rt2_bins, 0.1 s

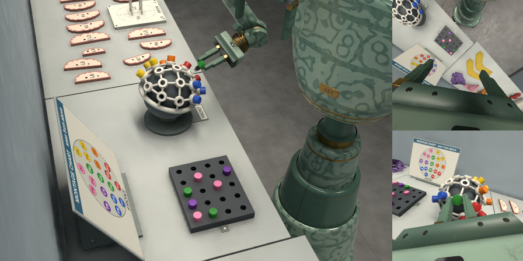R 170 -426 1013, 94 -26 -21, -17 -91 39, 23. L 405 -74 1413, 0 0 -100, 0 100 0, 110. Base. Camera 1180 427 1959, -55 -48 -69, -67 74 2

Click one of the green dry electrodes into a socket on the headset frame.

0 130 127 126 128 126 128 228 128 128 128 128 128 128 0 128 128 128
